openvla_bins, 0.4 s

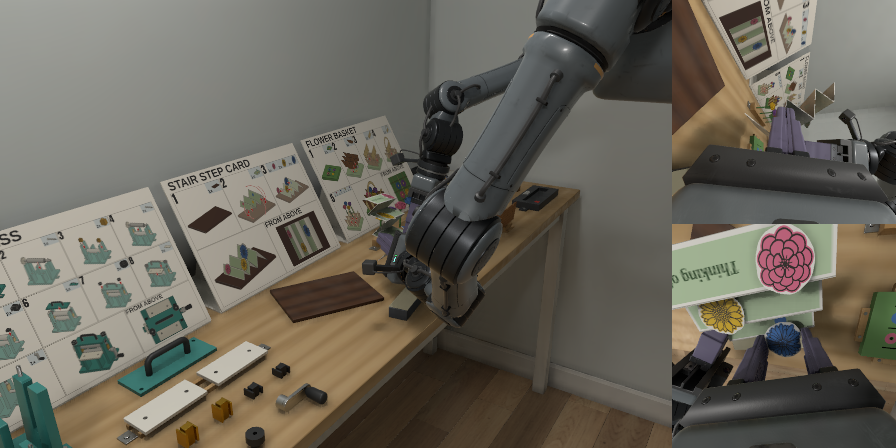R 172 9 1279, -25 93 27, 41 -15 90, 48. L 104 33 1224, -31 -35 88, 26 -93 -27, 0. Base. Camera 1396, -3 -94 -35

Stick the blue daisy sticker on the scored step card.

121 129 132 128 128 128 129 129 128 128 128 128 128 0 128 128 128
